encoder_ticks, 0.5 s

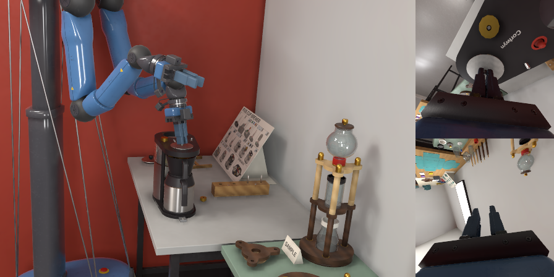R joints 30 -1 138 0 -59 0, 509 -463 545, 85 -49 -21, 50 87 0, 23. L joints -47 22 87 -1 -94 5, 450 -181 280, 19 -18 -97, 67 74 -1, 7. Torso joints 845. Base. Camera 602 -1868 781, -3 96 -28, 100 5 7
2391,2039,3613,2052,1380,2045,23,1509,2303,3033,2037,979,2107,7,845,0,0,2048

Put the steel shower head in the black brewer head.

2390,2040,3613,2051,1380,2045,23,1511,2299,3028,2036,989,2106,17,845,0,0,2048
